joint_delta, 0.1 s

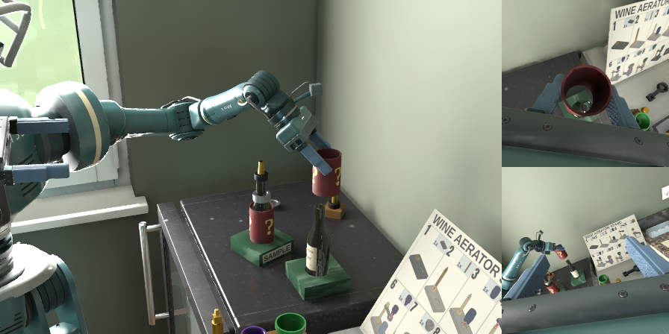R joints 64 24 -28 136 -123 70 41, 380 11 497, 51 86 -7, 84 -51 -18, 110. L joints -27 70 53 110 -122 80 28, 416 590 292, 62 32 -71, 46 -89 0, 58. Torso joints 488. Base. Camera 1215 -411 877, -65 63 -42, 70 71 -2

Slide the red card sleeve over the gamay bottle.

L501499492532494511531498 B500500500
